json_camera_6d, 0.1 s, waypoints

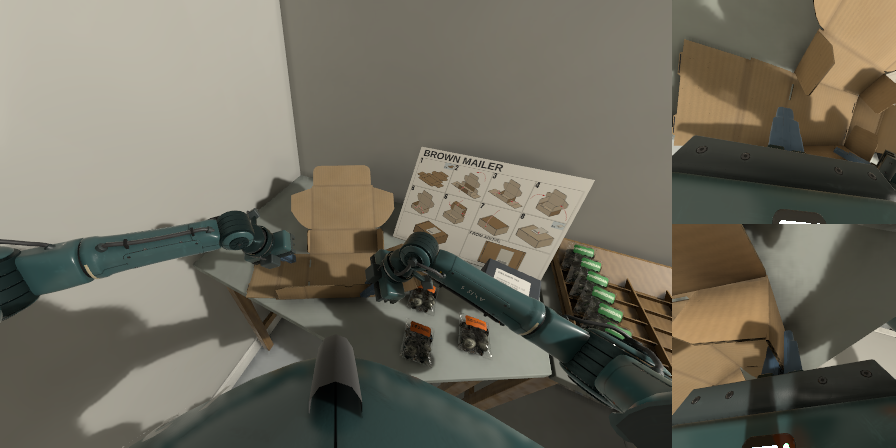R 76 175 582, -41 59 70, 3 77 -63, 3. L -123 94 611, 34 39 85, 93 -29 -24, 0. Base. Head 0 43. Camera 562, 0 -73 -68
{"right": {"position": [0.076, 0.175, 0.582], "rotation": [0.912, 0.238, 0.334, 0.030, 0.773, -0.634], "gripper": 0.003}, "left": {"position": [-0.123, 0.094, 0.611], "rotation": [-0.160, -0.873, 0.462, 0.926, -0.295, -0.236], "gripper": 0.000}, "base": [0.000, 0.000, 0.000], "head": [-0.001, 0.750]}

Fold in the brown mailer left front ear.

{"right": {"position": [0.076, 0.177, 0.584], "rotation": [0.912, 0.238, 0.334, 0.029, 0.774, -0.632], "gripper": 0.000}, "left": {"position": [-0.162, 0.124, 0.578], "rotation": [-0.161, -0.877, 0.453, 0.929, -0.290, -0.230], "gripper": 0.000}, "base": [0.000, 0.000, 0.001], "head": [-0.002, 0.744]}
